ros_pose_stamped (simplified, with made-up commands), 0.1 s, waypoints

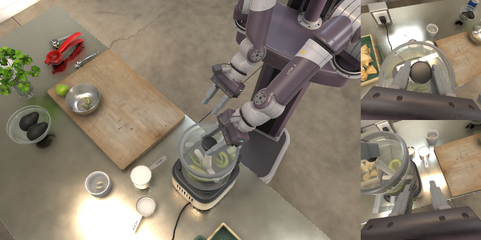R 451 -140 292, 63 -22 -75, -34 -94 -1, 39. L 590 -72 325, 49 -46 -74, -69 -72 0, 45. Base. Camera 973 71 1189, -41 -26 -87, -52 85 -1
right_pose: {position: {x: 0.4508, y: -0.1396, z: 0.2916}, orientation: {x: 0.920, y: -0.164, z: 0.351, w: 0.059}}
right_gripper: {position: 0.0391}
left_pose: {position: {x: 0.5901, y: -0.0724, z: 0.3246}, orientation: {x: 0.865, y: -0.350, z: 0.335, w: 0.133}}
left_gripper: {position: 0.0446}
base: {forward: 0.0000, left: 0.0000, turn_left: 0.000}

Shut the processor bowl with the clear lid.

right_pose: {position: {x: 0.4505, y: -0.1399, z: 0.2916}, orientation: {x: 0.919, y: -0.164, z: 0.352, w: 0.060}}
left_pose: {position: {x: 0.5896, y: -0.0714, z: 0.3173}, orientation: {x: 0.865, y: -0.347, z: 0.337, w: 0.132}}
left_gripper: {position: 0.0347}
base: {forward: -0.0001, left: -0.0001, turn_left: 0.000}
